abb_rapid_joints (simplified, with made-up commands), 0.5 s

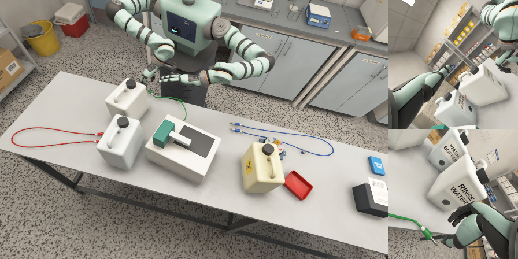R joints 110 23 -88 99 114 -124 155, 459 21 87, -5 -20 -98, 95 -32 2, 29, tips 13 18 105, 20 59 105, 5 60 105. L joints 66 84 -41 97 144 -53 -23, 547 247 242, 26 -39 -88, -49 73 -47, 25, tips 48 -87 62, 23 -121 81, 4 -129 86. Torso joints 237. Base. Camera 1040 527 853, -50 -18 -85, -48 87 11
T_ROB_R: MoveAbsJ [109.9,23.2,-88.3,98.6,114.5,-124.2,155.3], v10, fine, tool0;
T_ROB_R: g_MoveTo 28.6;
T_ROB_R: Set_thumb [12.8,18.4,104.7];
T_ROB_R: Set_index [20.0,59.3,105.3];
T_ROB_R: Set_middle [5.4,59.9,105.3];
T_ROB_L: MoveAbsJ [66.0,84.3,-40.9,97.1,144.2,-53.4,-23.0], v10, fine, tool0;
T_ROB_L: g_MoveTo 25.3;
T_ROB_L: Set_thumb [48.4,-86.9,62.0];
T_ROB_L: Set_index [22.8,-120.7,81.0];
T_ROB_L: Set_middle [3.8,-128.9,85.9];
Set_torso [236.7];
Set_base [0.0,0.0,0.0];

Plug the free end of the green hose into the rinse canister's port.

T_ROB_R: MoveAbsJ [106.6,19.1,-90.4,94.4,113.0,-123.7,158.2], v80, fine, tool0;
T_ROB_R: g_MoveTo 28.4;
T_ROB_R: Set_thumb [12.5,18.5,104.6];
T_ROB_R: Set_index [20.0,59.9,105.3];
T_ROB_L: g_MoveTo 25.0;
T_ROB_L: Set_thumb [46.0,-87.7,62.1];
T_ROB_L: Set_index [22.7,-120.8,80.9];
T_ROB_L: Set_middle [3.2,-128.7,85.2];
Set_base [-0.1,0.0,0.0];
